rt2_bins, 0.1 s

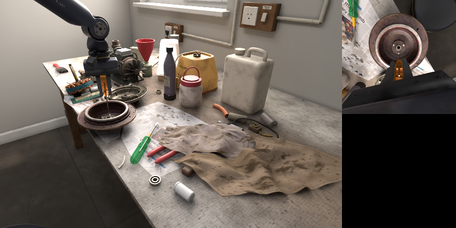R 584 46 131, 0 0 -100, -94 33 0, 19. Base. Camera 348 -702 461, 50 71 -49, 82 -58 0

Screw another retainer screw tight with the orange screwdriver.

0 128 128 128 128 128 174 255 128 128 128
